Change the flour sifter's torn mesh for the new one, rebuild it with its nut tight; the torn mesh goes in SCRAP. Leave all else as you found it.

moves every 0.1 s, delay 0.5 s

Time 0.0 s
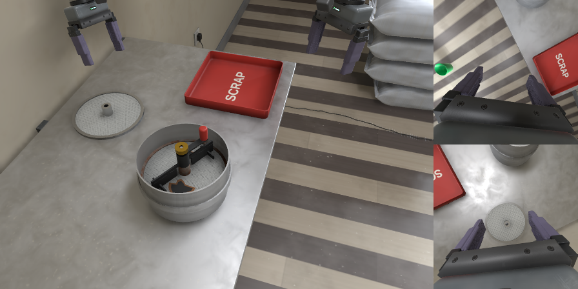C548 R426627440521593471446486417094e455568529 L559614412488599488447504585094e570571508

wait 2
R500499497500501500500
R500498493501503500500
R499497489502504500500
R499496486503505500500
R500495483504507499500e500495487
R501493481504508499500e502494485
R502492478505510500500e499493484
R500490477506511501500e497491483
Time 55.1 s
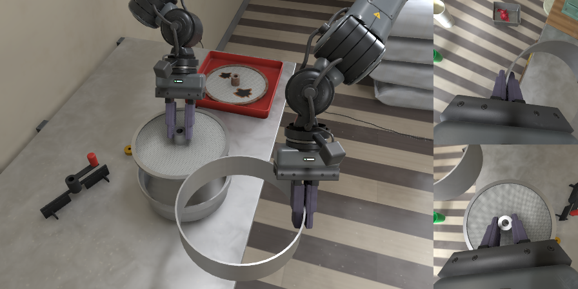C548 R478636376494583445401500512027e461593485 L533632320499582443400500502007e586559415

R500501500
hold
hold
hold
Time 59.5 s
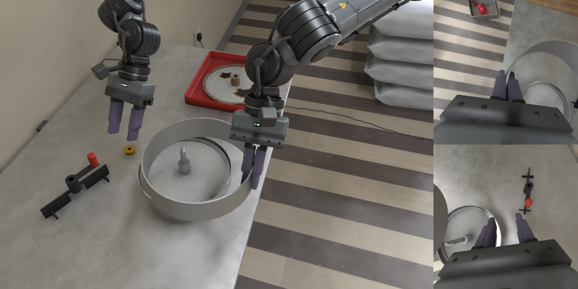C548 R441644386474583450411500546042e453594498 L510633344483582446404499529007e591565414

L498533502500504501500
R501499499500501500500 L500523500
L500512499
hold
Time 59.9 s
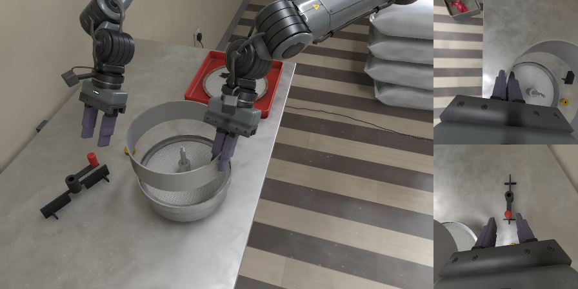C548 R425649386470583452416500553042e451591498 L497640358472583451412498548007e588568417

hold
R500500500
hold
hold
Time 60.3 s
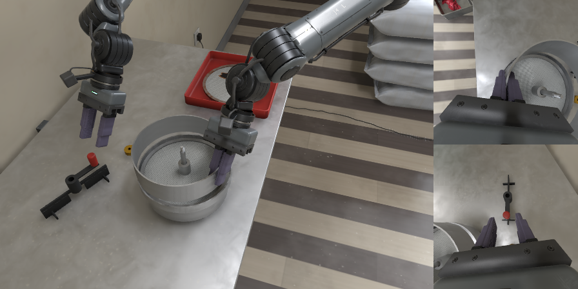C548 R425649386470583453416500554042e451590497 L497653359470583453414498552007e585573422

R497508497 L502499500
R495517494 L504500500501500501500
R496522492 L503504500
R495522492 L501507500
R494517495 L499508500
R497511496500500501465 L499508500500500500528
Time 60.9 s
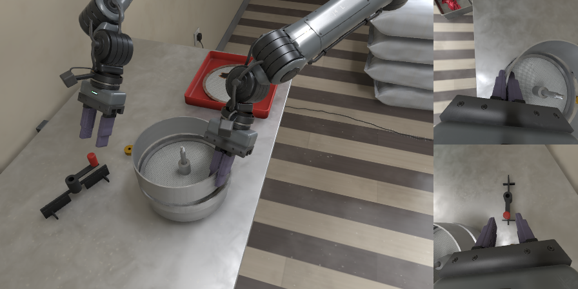C548 R425649386469583452416500554042e451590497 L497654359469583453414498552007e584573422

R498507498 L499507500
R499504498 L500505500
hold
L500501500
